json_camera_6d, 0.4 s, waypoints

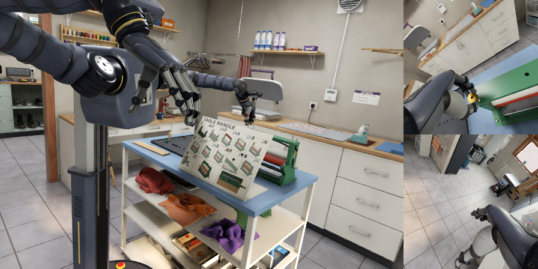R -72 -39 468, -10 97 24, 96 16 -24, 96, tips 15 -12 123, 21 106 124, 4 106 125, -13 107 122, -28 104 102. L 253 -65 1389, -7 96 25, -62 16 -77, 17, tips 14 -31 124, 24 -63 125, 6 -64 125, -10 -43 56, -22 -42 51. Base. Camera 499, 10 -97 -24
{"right": {"position": [-0.072, -0.039, 0.468], "rotation": [0.269, -0.209, 0.940, 0.958, 0.158, -0.239], "gripper": 0.096, "thumb": [0.015, -0.012, 0.123], "index": [0.021, 0.106, 0.124], "middle": [0.004, 0.106, 0.125], "ring": [-0.013, 0.107, 0.122], "little": [-0.028, 0.104, 0.102]}, "left": {"position": [0.253, -0.065, 1.389], "rotation": [0.783, 0.210, -0.586, -0.618, 0.158, -0.770], "gripper": 0.017, "thumb": [0.014, -0.031, 0.124], "index": [0.024, -0.063, 0.125], "middle": [0.006, -0.064, 0.125], "ring": [-0.010, -0.043, 0.056], "little": [-0.022, -0.042, 0.051]}, "base": [0.000, 0.000, 0.000]}

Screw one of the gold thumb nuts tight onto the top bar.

{"right": {"position": [-0.072, -0.039, 0.467], "rotation": [0.269, -0.209, 0.940, 0.958, 0.158, -0.239], "gripper": 0.096, "thumb": [0.015, -0.012, 0.123], "index": [0.021, 0.106, 0.124], "middle": [0.004, 0.106, 0.125], "ring": [-0.013, 0.107, 0.122], "little": [-0.028, 0.104, 0.102]}, "left": {"position": [0.253, -0.057, 1.390], "rotation": [0.781, 0.229, -0.581, -0.619, 0.158, -0.769], "gripper": 0.003, "thumb": [0.015, -0.043, 0.121], "index": [0.022, -0.056, 0.123], "middle": [0.006, -0.058, 0.123], "ring": [-0.010, -0.043, 0.056], "little": [-0.021, -0.041, 0.051]}, "base": [0.000, 0.000, 0.000]}
